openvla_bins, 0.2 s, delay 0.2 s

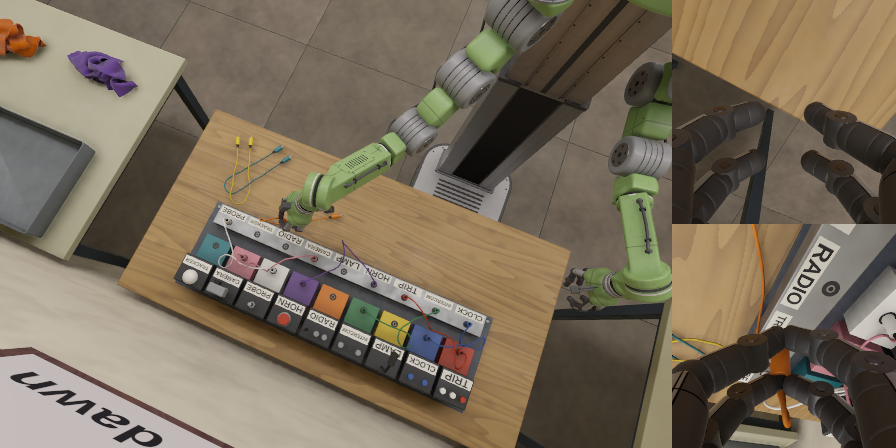R -139 -13 1116, -40 25 88, 7 97 -24, 0, tips 18 -4 145, 18 5 146, -18 6 146, -18 -12 147. L 656 183 1057, 0 25 97, -8 -96 25, 24, tips 18 20 147, 18 -20 146, -18 -20 146, -18 20 147. Base. Camera 1237, 0 -25 -97

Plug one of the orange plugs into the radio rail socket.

127 143 142 126 116 120 0 128 128 128 128 128 128 128 128 128 128 128 128 128 128 128 128 128 128 48 128 128 128 128 128 128 128 128 128 128 128 128 128 128 128
